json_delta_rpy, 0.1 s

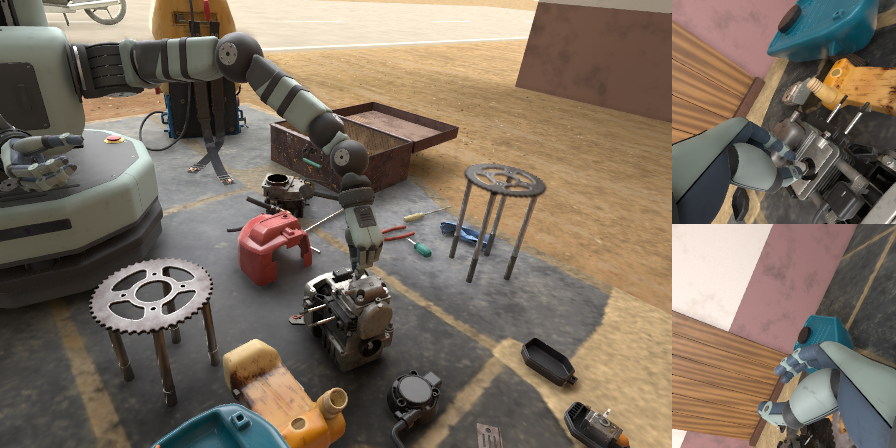R 473 111 423, 48 83 29, 86 -37 -36, 34, tips 13 16 105, 19 63 105, 6 62 105, -9 34 55. L 605 513 190, 0 0 -100, -99 13 0, 1, tips 11 -30 105, 15 -51 106, 6 -37 54, -8 -34 48. Camera 1103 145 646, -73 46 -51, 50 86 6

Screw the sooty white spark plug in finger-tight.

{"left": {"position": {"x": 0.0, "y": -0.6, "z": -0.5}, "rotation": {"roll": 0.0, "pitch": 0.0, "yaw": 11.4}, "grip": 0.03, "index": {"index_x": 0.2, "index_y": -1.3, "index_z": -0.1}}}
